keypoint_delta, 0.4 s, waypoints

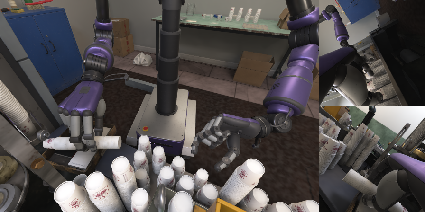R -260 491 345, 0 90 -44, -4 -44 -90, 46, tips 27 45 217, 42 116 219, 11 118 219, -18 75 98, -38 73 89. L 188 514 291, -64 15 -75, 77 8 -64, 44, tips 26 -33 218, 27 -131 219, 11 -76 130, -17 -70 116, -37 -68 104. Camera 1154, 1 66 75, 100 -1 0

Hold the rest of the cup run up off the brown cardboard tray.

R502509531495465420496454464t501508498i499496499m500498499r500501500l501500500 L500445536479555528483534540t500500500i500500500m500500500r500499500l500500499
